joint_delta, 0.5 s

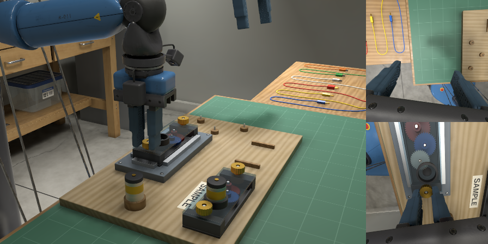R joints 13 -7 107 0 -100 95, 382 -285 75, 0 0 -100, 95 -31 0, 21. L joints -10 24 95 4 -107 155, 592 110 230, 19 -11 -98, -59 -80 -3, 94. Torso joints 831. Base. Camera 501 -938 370, -8 93 -37, 100 8 0

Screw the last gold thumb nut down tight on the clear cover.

R498494505500500772491 B500500500
